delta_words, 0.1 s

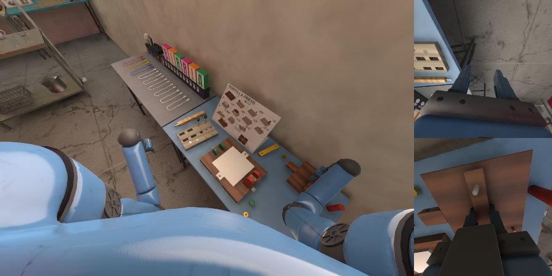R 593 781 206, 1 100 -1, 61 -1 -79, 30. L -323 671 339, -9 97 22, -94 -1 -34, 52. Base. Camera 870, 0 84 54, 100 0 0

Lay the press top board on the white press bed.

R left 40 up 34 away 22 tipaway 1 tipright 1 close 30 L left 2 down 1 near 1 tipaway 0 B500500500
